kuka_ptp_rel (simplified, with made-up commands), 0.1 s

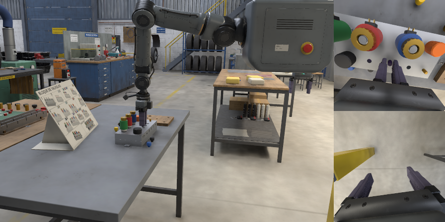R joints 102 44 -115 93 -73 8 139, 518 -289 205, 0 0 -100, 0 100 0, 94. L joints 28 107 -82 107 -36 1 -8, 178 609 75, 0 0 -100, 98 -17 0, 18. Torso joints 527. Base. Camera -1269 420 485, 97 5 -23, 5 -100 2

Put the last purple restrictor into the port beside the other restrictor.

L: GRIP(6.0)
